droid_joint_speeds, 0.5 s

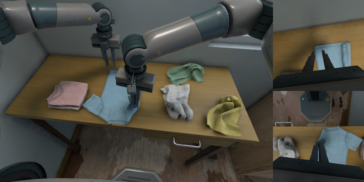R joints 100 8 -104 117 -87 74 -64, 435 51 929, 0 0 -100, 14 99 0, 5. L joints 95 35 -104 88 -85 79 -127, 671 218 914, 0 0 -100, 1 -100 0, 31. Torso joints 697. Base. Head 7 53. Camera 130 10 1414, 60 7 -80, 12 -99 0

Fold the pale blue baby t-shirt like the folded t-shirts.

[0.00, 0.14, -0.01, 0.13, -0.04, 0.00, -0.22, 0.96, 0.00, 0.00, 0.00, 0.00, 0.00, 0.00, 0.00, 0.76, 0.000, 0.000, 0.000, 0.000, 0.00, 0.00]
